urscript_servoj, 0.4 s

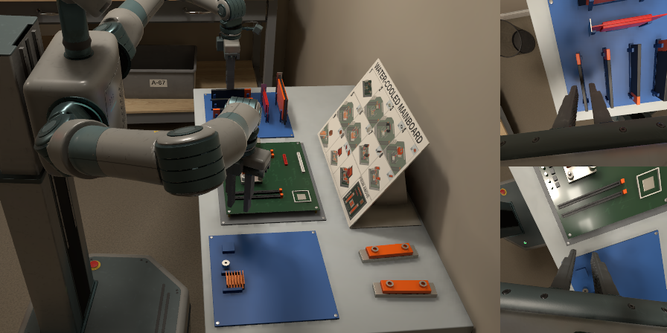R joints 123 42 -120 132 -75 69 13, 445 -191 939, -1 1 -100, 93 -38 -1, 31. L joints 114 82 -107 132 97 -93 56, 403 425 923, 0 0 -100, 10 -99 0, 23. Torso joints 618. Base. Camera 444 -1229 1863, 2 79 -61, 100 0 4
servoj([2.1521, 0.7304, -2.0864, 2.3009, -1.3058, 1.2120, 0.2254]) # right
rq_move(194) # right
servoj([1.9849, 1.4279, -1.8626, 2.2994, 1.6931, -1.6197, 0.9710]) # left
rq_move(209) # left
set_torso([0.618])
set_base([0.000, 0.000, 0.0000])

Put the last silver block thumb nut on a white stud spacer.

servoj([2.1764, 1.0838, -2.1595, 2.3661, -1.4028, 1.3508, -0.5902]) # right
servoj([1.9849, 1.4266, -1.8626, 2.2978, 1.6931, -1.6208, 0.9709]) # left
set_base([0.000, 0.000, -0.0002])
